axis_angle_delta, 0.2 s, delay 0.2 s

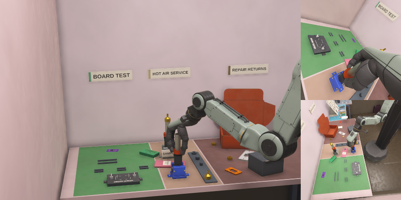R 663 137 121, 0 1 -100, 98 19 0, 31, tips 19 29 149, 31 79 150, 7 80 150, -13 51 68. Camera -679 993 733, 85 -46 -24, -48 -88 -2

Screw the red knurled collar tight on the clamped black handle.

position: 0.1 0.0 0.0; rotation: -0.01 0.01 -1.00 30.4; gripper: 1.7; thumb: 0.3 2.0 -0.5; index: -0.2 -1.0 -0.3; middle: 0.0 -0.8 -0.3; ring: 0.0 0.0 0.0
